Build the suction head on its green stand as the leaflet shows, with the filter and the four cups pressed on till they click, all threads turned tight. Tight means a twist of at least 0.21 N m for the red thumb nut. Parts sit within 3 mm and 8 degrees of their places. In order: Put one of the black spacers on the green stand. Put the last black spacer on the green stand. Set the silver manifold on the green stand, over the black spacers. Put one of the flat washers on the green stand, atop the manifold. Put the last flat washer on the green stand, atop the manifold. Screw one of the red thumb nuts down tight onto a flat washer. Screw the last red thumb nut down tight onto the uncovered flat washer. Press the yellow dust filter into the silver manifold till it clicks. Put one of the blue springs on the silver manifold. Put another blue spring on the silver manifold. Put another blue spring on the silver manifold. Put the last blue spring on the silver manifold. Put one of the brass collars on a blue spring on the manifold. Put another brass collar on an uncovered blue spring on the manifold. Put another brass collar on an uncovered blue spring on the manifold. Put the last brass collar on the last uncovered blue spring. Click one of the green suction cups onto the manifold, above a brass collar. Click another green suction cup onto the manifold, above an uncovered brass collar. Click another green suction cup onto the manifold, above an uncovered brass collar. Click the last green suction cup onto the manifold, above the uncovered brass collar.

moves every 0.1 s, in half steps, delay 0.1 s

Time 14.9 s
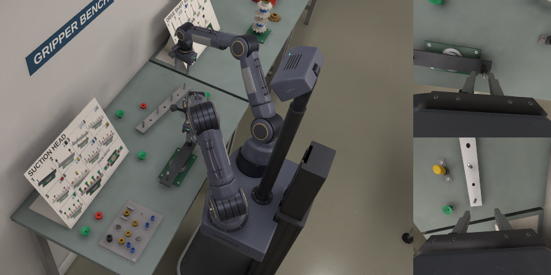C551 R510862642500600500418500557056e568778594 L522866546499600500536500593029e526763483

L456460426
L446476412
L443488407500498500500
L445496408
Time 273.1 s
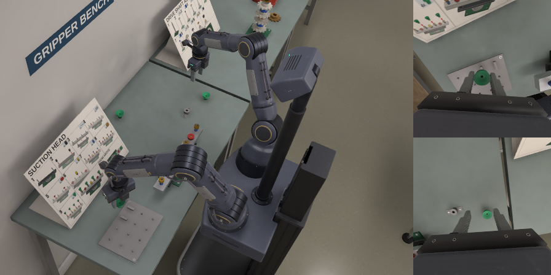C551 R527861634500600500557500582052e573766581 L462866464499600500578500562036e518759436

L583462558
L581464555
L581464557500500498500
L581468557
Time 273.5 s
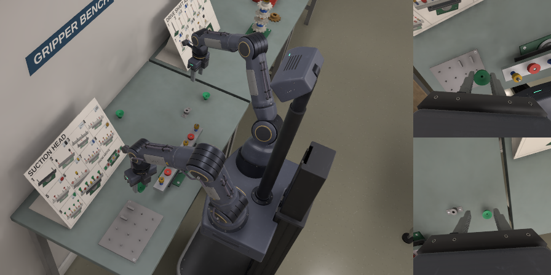C551 R527861634500600500557500582052e573766581 L480858477499600500578501562036e529755434

L579472557
L565484543
L546492530
L523498514
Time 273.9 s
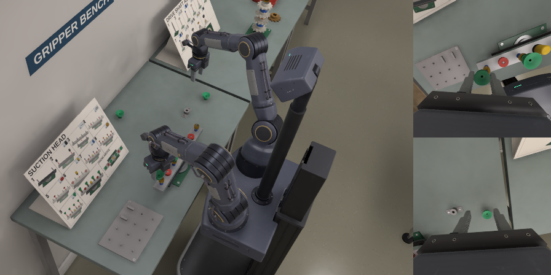C551 R527861634500600500557500582052e573766581 L494854487500600500578500562036e533754433

hold
hold
hold
hold
hold
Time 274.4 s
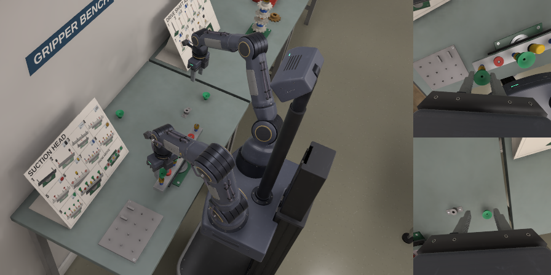C551 R527861634500600500557500582052e573766581 L495854488500600500578500562036e533754433

hold
L500500498
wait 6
L504500497
L504504497
L504506497
L504510497
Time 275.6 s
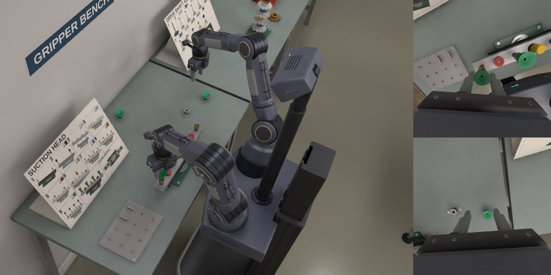C551 R527861634500600500557500582052e573766581 L495855488500600500578500562036e533754433

L502510498
L502510498
L502510498
L502510498
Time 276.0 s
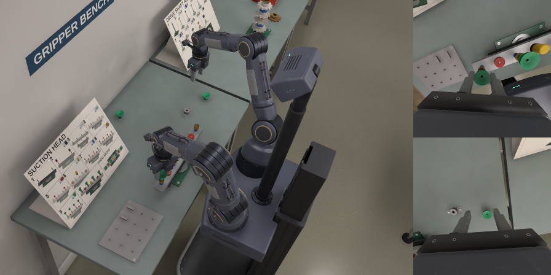C551 R527861634500600500557500582052e573766581 L495857488500600500578500562036e532754434

L502512498
L502516498
L500500498
hold
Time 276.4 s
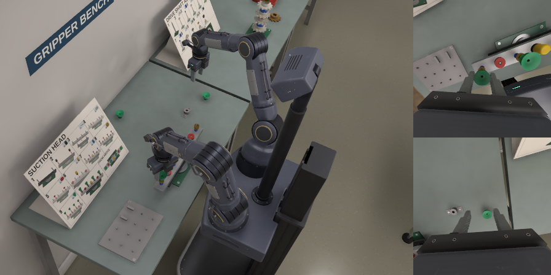C551 R527861634500600500557500582052e572766582 L495857488500600500578500562036e532754435

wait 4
L502496500
hold
hold
L502498498
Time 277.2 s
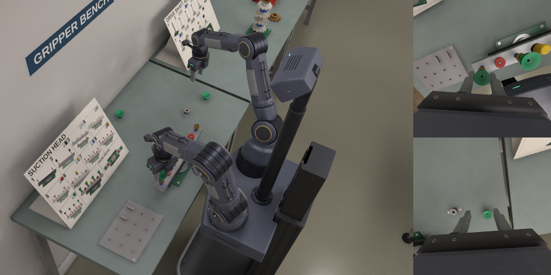C551 R527861634500600500557500582052e573766581 L495857488500600500578500562036e532754435

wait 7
L502498498500500500510
L502498498500500500509
hold
hold
hold
hold
R506502497 L502496500
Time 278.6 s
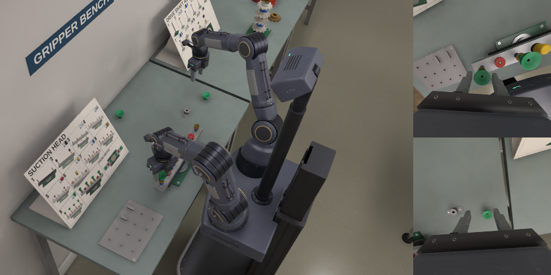C551 R527861634500600500557500582052e573766581 L495857488500600500578500562045e532754434

R523520492500502500500 L502476498500498500500
R540540485500504500500 L499460492500494500500
R555560478500504500500 L489462472500484502500
R559568477500504500500 L476478447500476500500
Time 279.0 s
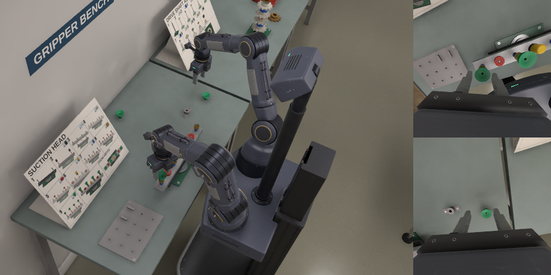C551 R533868632500600500559500581052e575765582 L495852486500600500576500565045e535754430

R546562484500504500500 L464494423500474500500
R527544489 L460504410500476500500
R513522494 L456512402500476500500
L456516400498478500500
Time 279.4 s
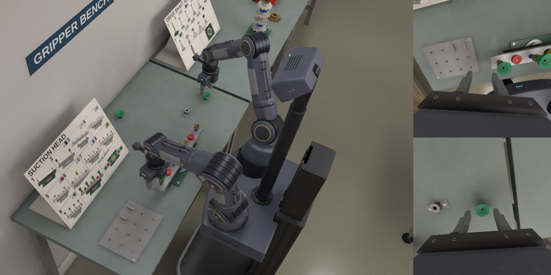C551 R541879629500600500560500580052e575766584 L488851472500600500564500577045e539754426

L457518404498480502500
L457520406500482502500
L457522404500480500500
L455524404498478500500
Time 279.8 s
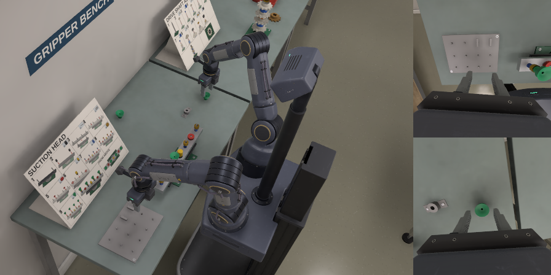C551 R541880629500600500560500580052e575766584 L477855448500600500549500587045e538755425

R502500500 L457524408498476502500
L463520417498474502500
L476514443500476500500
L489506473500482500500
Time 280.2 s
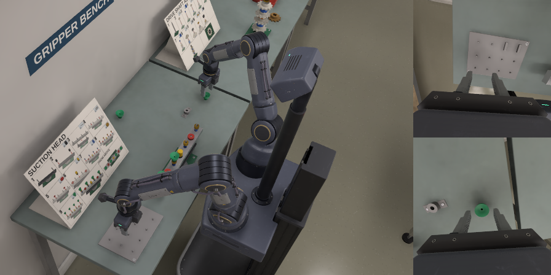C551 R541880629500600500560500580052e575767584 L468860429500600500532500595045e531756427

L498502490
hold
L502498500
hold
